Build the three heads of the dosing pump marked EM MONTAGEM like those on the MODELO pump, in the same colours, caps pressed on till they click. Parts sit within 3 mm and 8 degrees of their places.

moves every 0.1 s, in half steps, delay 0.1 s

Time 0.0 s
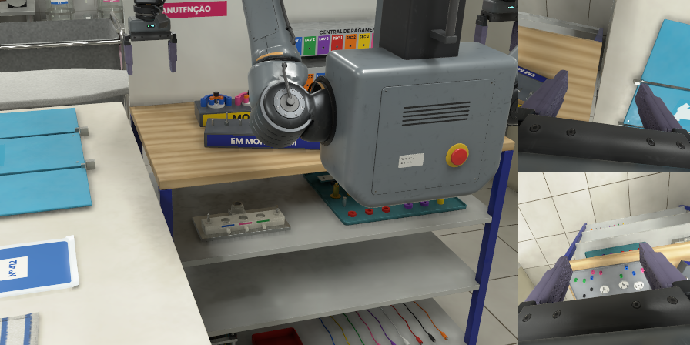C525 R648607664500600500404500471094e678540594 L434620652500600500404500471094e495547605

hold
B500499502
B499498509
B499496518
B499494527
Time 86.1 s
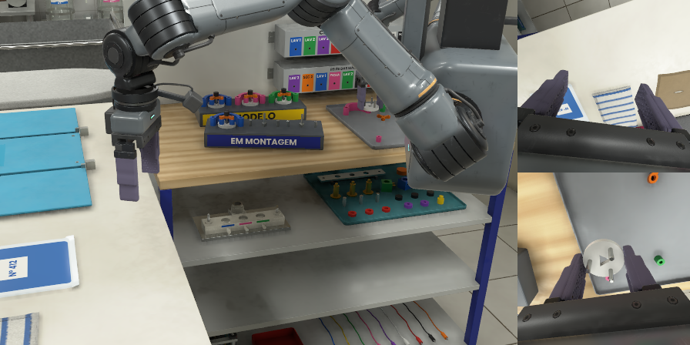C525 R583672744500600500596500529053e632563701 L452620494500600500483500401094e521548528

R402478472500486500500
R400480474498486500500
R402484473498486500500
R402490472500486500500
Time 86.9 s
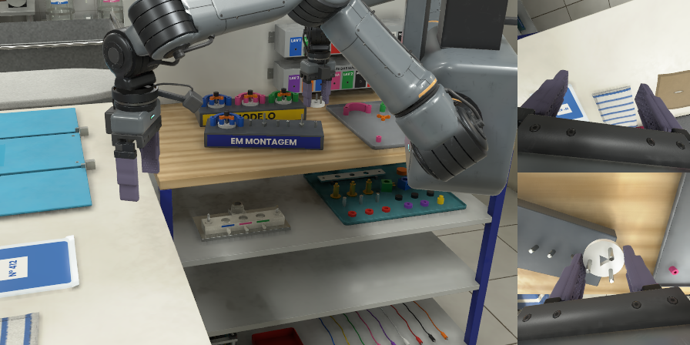C525 R542667732500600500588500548053e610570711 L452620494500600500483500401094e521547528

R398498473500486500500
R399500470500486502500
R402500472500486502500
R407500474498488500500
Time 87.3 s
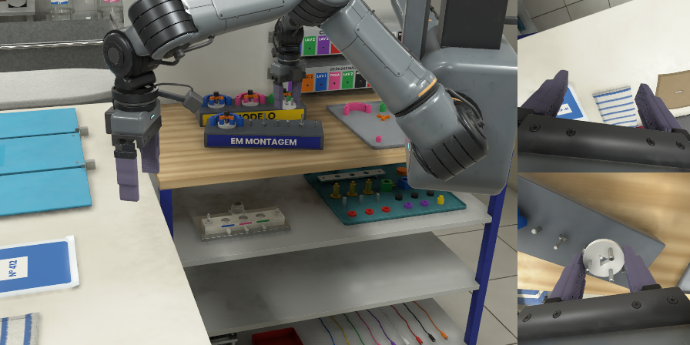C525 R517666726501600501582499558053e584567709 L452620494500600500483500401094e521547528

R428500477
R453500485500496502500
R478500493
hold
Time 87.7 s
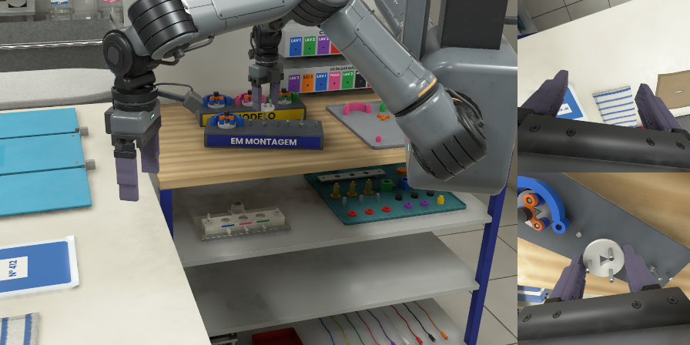C525 R506667722500600500579500561053e573567706 L452620494500600500483500401094e521547528

hold
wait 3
R502500501
hold
hold
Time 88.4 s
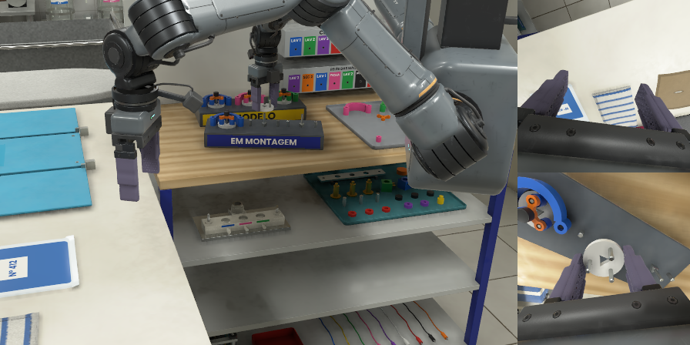C525 R506667722500600500579500561053e574567706 L452620494500600500483500401094e521547528

R500498500
hold
hold
R500512500
R500526500500502500500
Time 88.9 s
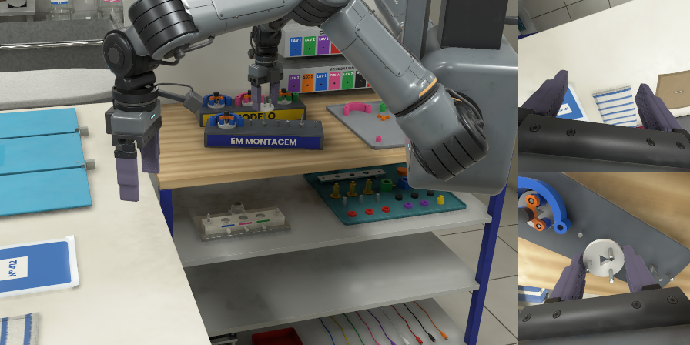C525 R506666722500600500579500561053e574567706 L452620494500600500483500401094e521547528

R500538500
R500542500
R500540500
R500534500
